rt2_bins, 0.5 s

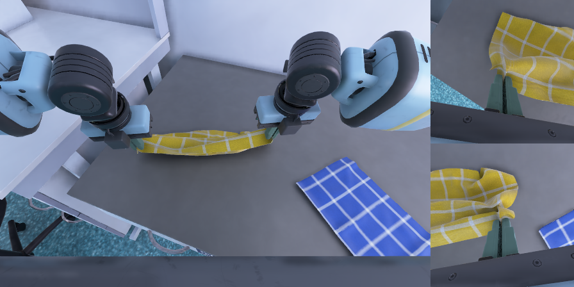R 491 -137 898, 19 3 -98, 11 -99 0, 2. L 459 183 898, 19 2 -98, 10 -100 0, 2. Base. Head 0 54. Camera 199 0 1265, 58 0 -81, 0 -100 0

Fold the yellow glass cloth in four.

0 123 127 123 128 126 128 255 123 128 123 128 126 128 255 128 128 128 128 128
